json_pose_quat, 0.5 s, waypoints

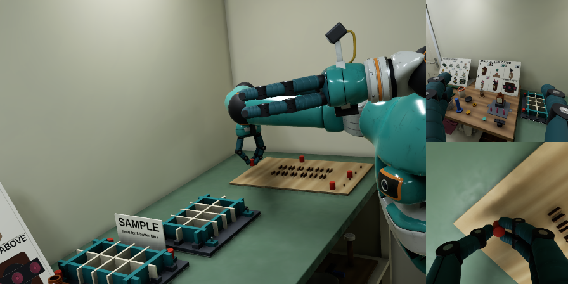R 187 -759 866, 0 -1 -100, -100 -6 0, 5, tips 0 -12 144, 12 10 146, -12 11 146. L 512 169 1260, 86 -50 -7, -51 -86 -8, 126, tips 0 75 145, 12 -74 147, -12 -74 147. Base. Camera 789 851 1394, -27 -93 -25, -94 31 -11
{"right": {"position": [0.187, -0.759, 0.866], "rotation": [0.005, 0.729, -0.685, 0.003], "gripper": 0.005, "thumb": [0.000, -0.012, 0.144], "index": [0.012, 0.010, 0.146], "middle": [-0.012, 0.011, 0.146]}, "left": {"position": [0.512, 0.169, 1.260], "rotation": [0.150, 0.697, -0.220, 0.666], "gripper": 0.126, "thumb": [0.000, 0.075, 0.145], "index": [0.012, -0.074, 0.147], "middle": [-0.012, -0.074, 0.147]}, "base": [0.000, 0.000, 0.000]}

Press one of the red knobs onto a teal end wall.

{"right": {"position": [0.261, -0.701, 0.898], "rotation": [0.003, 0.792, -0.610, -0.001], "gripper": 0.000, "thumb": [0.000, 0.010, 0.132], "index": [0.012, -0.007, 0.138], "middle": [-0.012, -0.008, 0.137]}}
